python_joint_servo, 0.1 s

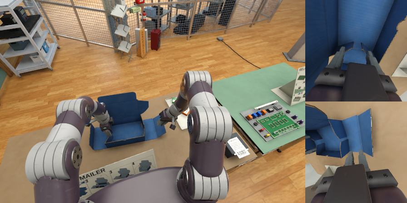R joints 17 39 42 82 64 30 -71, 448 -207 119, 16 42 -89, -8 -90 -44, 18. L joints -9 55 33 60 0 32 -86, 519 117 86, 1 0 -100, -100 9 -1, 67. Torso joints 934. Base. Camera 12 -24 905, 61 -18 -77, -29 -96 0
right.servo_j([0.304, 0.686, 0.738, 1.437, 1.109, 0.528, -1.234])
right.gripper.move(0.018)
left.servo_j([-0.154, 0.956, 0.578, 1.043, -0.002, 0.556, -1.502])
left.gripper.move(0.067)
torso.move(0.934)
base.move(0.000, 0.000, 0.000)

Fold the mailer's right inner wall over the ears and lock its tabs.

right.servo_j([0.412, 0.904, 0.583, 1.296, 0.898, 0.732, -1.106])
right.gripper.move(0.050)
left.servo_j([-0.151, 0.983, 0.580, 1.030, -0.002, 0.548, -1.503])
left.gripper.move(0.068)
torso.move(0.933)
